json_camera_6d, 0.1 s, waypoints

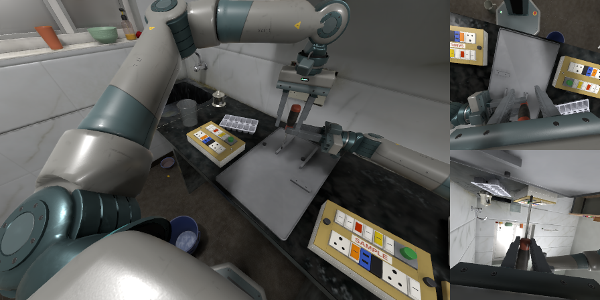R 250 -85 579, -92 -28 28, -39 65 -65, 27. L 210 -86 500, 0 70 71, -92 -28 28, 54. Base. Camera 1387, 0 -71 -71
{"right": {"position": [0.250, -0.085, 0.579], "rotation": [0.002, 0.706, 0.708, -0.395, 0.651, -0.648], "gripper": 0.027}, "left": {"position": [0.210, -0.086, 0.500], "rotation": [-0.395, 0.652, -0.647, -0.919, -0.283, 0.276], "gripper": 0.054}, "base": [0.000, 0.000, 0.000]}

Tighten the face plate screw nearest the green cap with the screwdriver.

{"right": {"position": [0.250, -0.086, 0.580], "rotation": [0.009, 0.707, 0.707, -0.397, 0.652, -0.646], "gripper": 0.017}, "left": {"position": [0.239, -0.115, 0.528], "rotation": [-0.407, 0.649, -0.642, -0.913, -0.288, 0.288], "gripper": 0.054}, "base": [0.000, 0.000, 0.000]}
